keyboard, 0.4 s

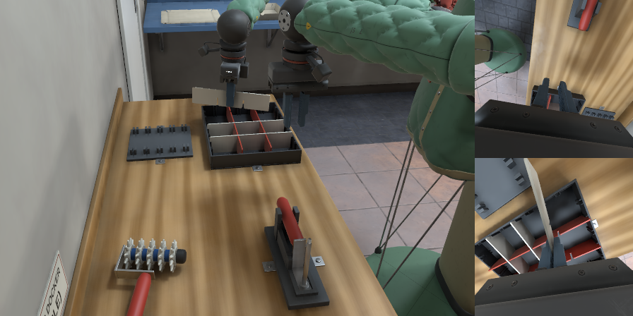R -17 487 1122, -4 100 0, 14 1 99, 2. L 121 392 806, 0 100 0, -99 0 -15, 20. Camera 1436, 0 52 86, 100 -1 0

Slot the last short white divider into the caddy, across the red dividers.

R> d31 f7 w13 q14 x2
